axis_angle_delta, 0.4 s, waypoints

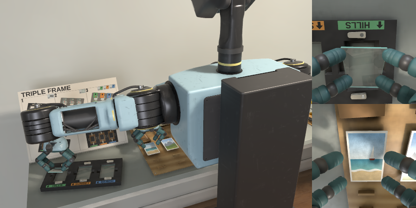R 430 134 29, 0 0 -100, 1 -100 0, 45, tips 19 -31 115, 19 30 114, -19 30 114, -19 -30 114. L 383 510 39, -25 14 -96, 29 96 6, 39, tips 19 28 112, 19 -28 112, -19 -22 110, -19 22 110. Base. Camera -619 423 726, 86 -27 -42, -32 -95 -5

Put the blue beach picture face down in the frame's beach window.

right position: 0.1 -0.2 -0.9; gripper: 4.5; thumb: 0.0 0.0 0.0; index: 0.0 0.0 0.0; middle: 0.0 0.0 0.0; ring: 0.0 0.0 0.0
left position: 0.0 0.0 0.0; gripper: 2.4; thumb: 0.0 -0.2 -0.1; index: 0.0 0.3 -0.2; middle: 0.0 -0.3 0.0; ring: 0.0 0.3 0.0
base: 0.0 0.0 0.0
